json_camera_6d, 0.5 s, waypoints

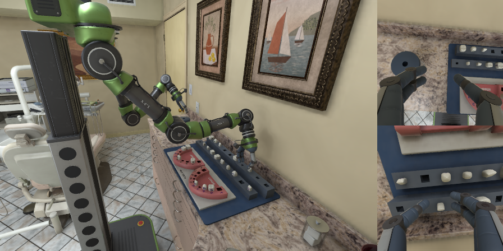R 290 192 907, -4 91 42, -39 -40 83, 40, tips 0 -29 145, 12 27 147, -12 28 147. L -27 -117 1272, 45 74 50, 36 36 -86, 52, tips 0 35 145, 12 -34 147, -12 -34 147. Base. Camera 634, 1 -93 -37
{"right": {"position": [0.290, 0.192, 0.907], "rotation": [-0.921, 0.130, -0.366, -0.387, -0.398, 0.832], "gripper": 0.040, "thumb": [0.000, -0.029, 0.145], "index": [0.012, 0.027, 0.147], "middle": [-0.012, 0.028, 0.147]}, "left": {"position": [-0.027, -0.117, 1.272], "rotation": [0.815, -0.570, 0.104, 0.362, 0.360, -0.860], "gripper": 0.052, "thumb": [0.000, 0.035, 0.145], "index": [0.012, -0.034, 0.147], "middle": [-0.012, -0.034, 0.147]}, "base": [0.000, 0.000, 0.000]}

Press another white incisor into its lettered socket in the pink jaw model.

{"right": {"position": [0.327, 0.188, 0.921], "rotation": [-0.929, 0.128, -0.347, -0.368, -0.411, 0.834], "gripper": 0.040, "thumb": [0.000, -0.029, 0.146], "index": [0.012, 0.027, 0.147], "middle": [-0.012, 0.028, 0.147]}, "left": {"position": [-0.026, -0.116, 1.272], "rotation": [0.815, -0.571, 0.105, 0.362, 0.359, -0.860], "gripper": 0.052, "thumb": [0.000, 0.036, 0.145], "index": [0.012, -0.034, 0.146], "middle": [-0.012, -0.034, 0.146]}, "base": [0.000, 0.000, 0.000]}
